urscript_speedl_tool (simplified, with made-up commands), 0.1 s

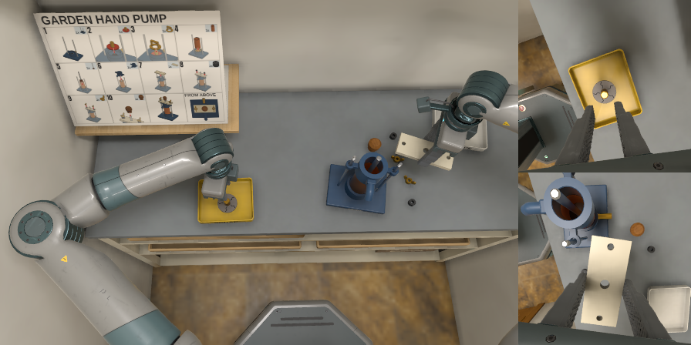R 414 892 392, 0 100 0, 35 0 94, 56. L -95 979 320, 0 100 0, 16 0 99, 32. Base. Camera 1916, 0 94 35, 100 0 0

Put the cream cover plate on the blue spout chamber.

right: speedl(in_tool([0.165, -0.099, -0.087, 0.01, -0.02, -0.27]), a=5)
right: rq_move(168)
left: speedl(in_tool([0.000, 0.000, 0.000, 0.00, 0.00, 0.00]), a=5)
left: rq_move(192)
set_base([0.000, 0.000, 0.00])
